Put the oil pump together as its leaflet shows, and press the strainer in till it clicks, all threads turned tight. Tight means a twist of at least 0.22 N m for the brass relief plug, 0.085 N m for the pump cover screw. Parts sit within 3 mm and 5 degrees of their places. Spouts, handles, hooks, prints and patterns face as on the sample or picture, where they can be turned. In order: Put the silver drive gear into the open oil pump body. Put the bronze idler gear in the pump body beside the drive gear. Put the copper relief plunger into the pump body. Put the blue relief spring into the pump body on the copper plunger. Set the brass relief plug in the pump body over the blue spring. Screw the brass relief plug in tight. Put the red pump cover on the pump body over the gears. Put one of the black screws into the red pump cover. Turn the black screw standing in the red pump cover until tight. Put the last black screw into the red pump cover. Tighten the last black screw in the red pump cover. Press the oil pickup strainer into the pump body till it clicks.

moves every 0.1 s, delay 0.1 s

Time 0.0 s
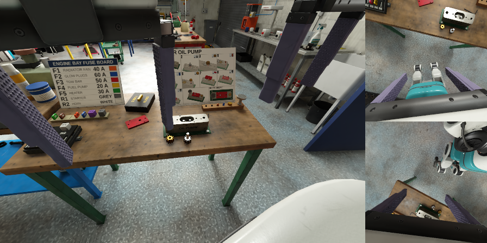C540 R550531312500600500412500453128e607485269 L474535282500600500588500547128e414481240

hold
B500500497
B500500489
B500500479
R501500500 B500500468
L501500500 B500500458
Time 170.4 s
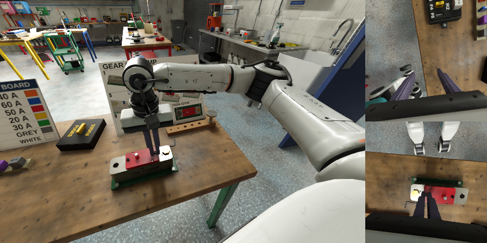C541 R477594316500600500401500486008e552534325 L399586260500600500470500595074e373524189

R500500500500554500500
R500500500500554500500
R500500500500554500500
R500500500499554500500
R500500500499554500500
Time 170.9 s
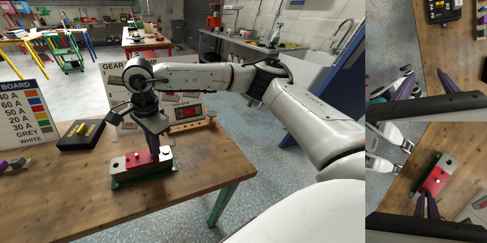C541 R477595316500600500438500578008e552534325 L399586260500600500470500595074e373524189

R500500500500554500500
R500500500500554500500e502496500
R500500500500554500500
R500500500500554500500
R500500500500554500500
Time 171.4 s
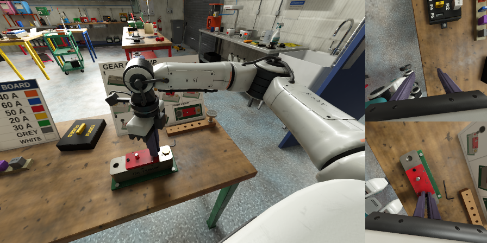C541 R478595316500600500536500593008e552533325 L399586260500600500470500595074e373524189

R500500500500554500500
R500500500500554500500
R500500500500554500500e501496500
R500500500499554500500
R500500500499554500500
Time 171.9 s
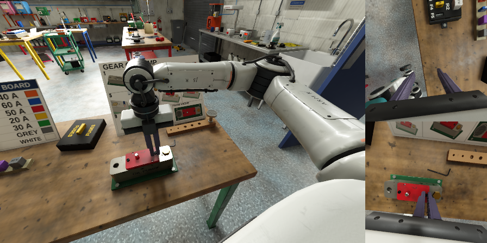C541 R477595316499600500599500516008e552532325 L399586260500600500470500595074e373524189

R500500500500554500500
R500500500500554499500
R500500500500554499500e498493499
R500500500500550500510
R500500500500531500506
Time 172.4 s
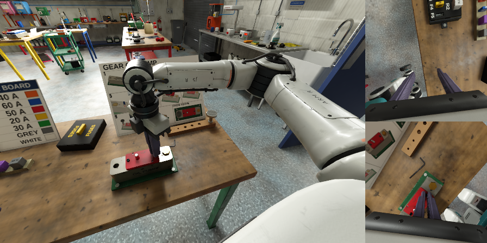C541 R477595316500600500564500423008e552531325 L399587260500600500470500595074e373525189

R500500500500511500500
R500500500500502500500
hold
hold
hold
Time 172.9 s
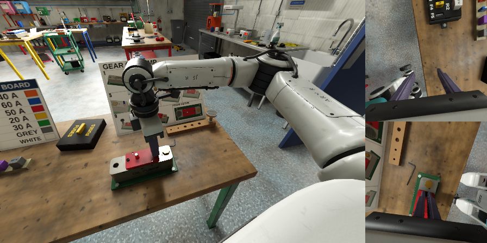C541 R478595316500600500540500408008e552529325 L399586260500600500470500595074e373524189

hold
hold
R500500500500477500500
R500500500500454500500
R500500500500447500500
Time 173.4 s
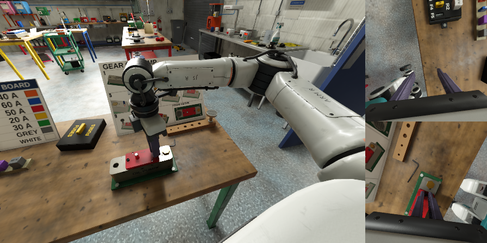C541 R477595316500600500561500421014e552530325 L399586260500600500470500595074e373524189

R500500500500446500500
R500500500500446500500
R500500500500446500500
R500500500500446500500
R500500500500446501500
